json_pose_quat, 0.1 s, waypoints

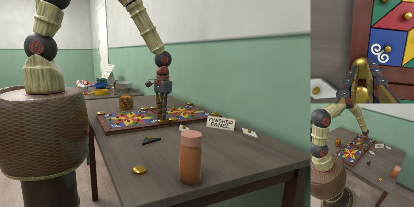R 558 70 56, -1 0 -100, -45 89 0, 13. Base. Camera 456 -997 371, 6 97 -23, 100 -6 0
{"arm": {"position": [0.558, 0.070, 0.056], "rotation": [0.003, 0.234, -0.972, -0.001], "gripper": 0.013}, "base": [0.000, 0.000, 0.000]}

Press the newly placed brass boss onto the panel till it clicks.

{"arm": {"position": [0.559, 0.069, 0.062], "rotation": [-0.001, 0.234, -0.972, -0.001], "gripper": 0.053}, "base": [0.000, -0.001, 0.000]}
